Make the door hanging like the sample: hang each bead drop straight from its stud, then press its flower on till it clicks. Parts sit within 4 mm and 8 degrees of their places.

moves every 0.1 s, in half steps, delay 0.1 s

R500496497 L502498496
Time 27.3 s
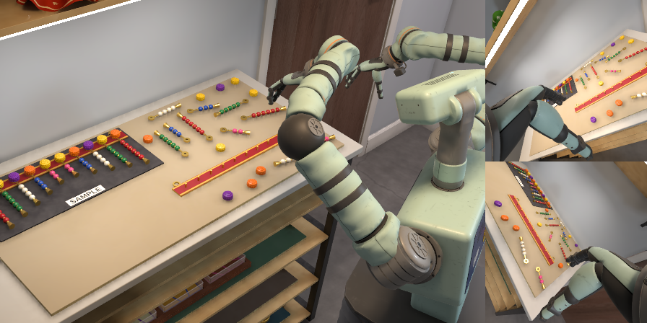C538 R611749658500600500412500547081t513490603i518589604m503590605e703705629 L552726594500600500588500453081t513510603i518411604m503410605e548691512

R500502497 L500504497
R499518498e490498488 L499518498e504504499
R499534498e484504477 L496536498e506514498
R498546497499500498500e483518478 L496546498499500498500e500526500
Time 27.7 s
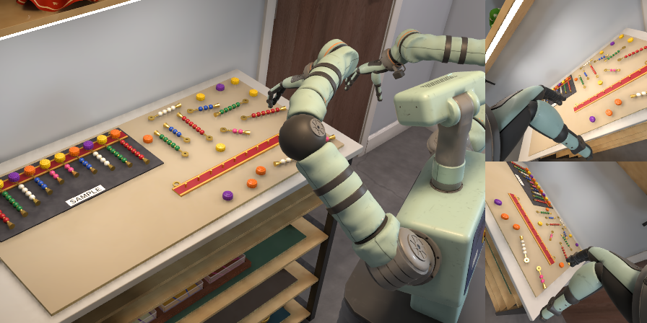C538 R610754658500600500412500547081t513490603i518589604m503590605e701705626 L552732594500600500588500453081t513510603i518411604m503410605e548693512

R496550498e485522481 L497550500e500528503
R499544498e488528482 L500544497e498530501
R503536498e491534482 L503536495e498530501
R505532496e494542487 L505532496e498530501
